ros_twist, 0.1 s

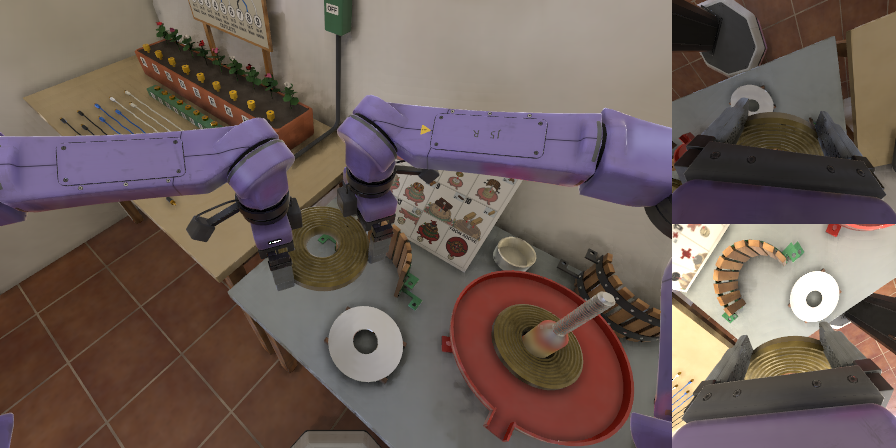R 465 -50 300, 2 -1 -100, -94 -34 -1, 94. L 414 98 300, 0 1 -100, 94 33 0, 94. Base. Head 0 52. Camera 126 0 756, 62 0 -79, 0 -100 0

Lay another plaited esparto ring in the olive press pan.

right_twist: {linear: {x: -0.044, y: -0.050, z: 0.136}, angular: {x: 0.00, y: 0.00, z: 0.00}}
right_gripper: {position: 0.094}
left_twist: {linear: {x: -0.044, y: -0.053, z: 0.136}, angular: {x: 0.00, y: 0.03, z: 0.04}}
left_gripper: {position: 0.094}
cmd_vel: {linear: {x: 0.000, y: 0.000}, angular: {z: 0.00}}
head: {pan: 0.00, tilt: 0.00}
